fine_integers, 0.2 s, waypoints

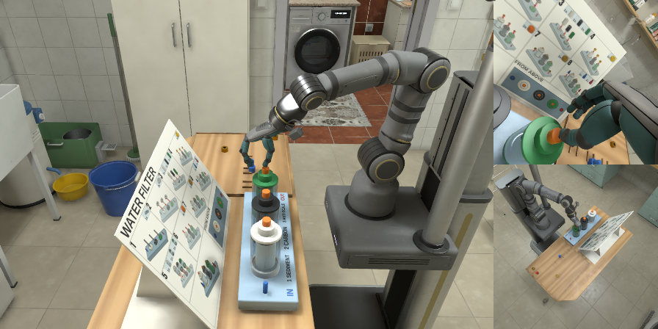R 400 109 188, 0 1 -100, 97 -23 0, 24, tips 12 21 104, 20 58 106, 6 58 105. Base. Camera 408 883 684, 2 -84 -55, -100 -2 0
39984,10943,18779,-24578,-19463,-24,2433,1210,2086,10390,2019,5780,10587,573,5779,10521,0,0,0

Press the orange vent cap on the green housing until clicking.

40011,10925,18059,-24629,-19472,39,2455,1284,2109,10461,2017,5787,10585,570,5787,10518,3,-7,2
